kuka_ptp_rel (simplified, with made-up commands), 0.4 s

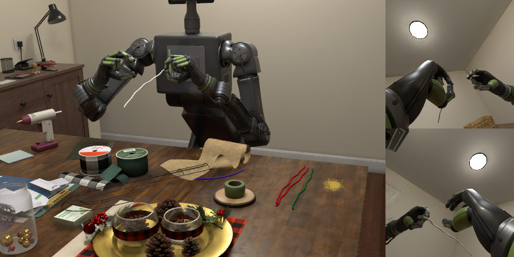R joints 34 33 -26 102 -16 50 95, 431 -60 325, 0 100 1, 1 -1 100, 29, tips 15 24 125, 24 69 125, 6 69 125, -10 40 66, -21 39 60. L joints 8 14 -8 135 91 -25 -49, 407 49 317, 62 -79 -3, -3 2 -100, 0, tips 17 -37 106, 19 -49 107, 7 -45 64, -10 -42 58, -22 -41 52. Torso joints 320. Camera 1802 731 580, -88 -37 -29, -38 93 -3

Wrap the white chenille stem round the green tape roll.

R: PTP_REL {A1 0.69, A2 -1.59, A3 -1.43, A4 0.33, A5 -1.06, A6 -1.74, A7 -0.44}
R: GRIP(29.5)
L: PTP_REL {A1 4.57, A2 -2.20, A3 -8.20, A4 -0.41, A5 -14.87, A6 4.95, A7 10.13}
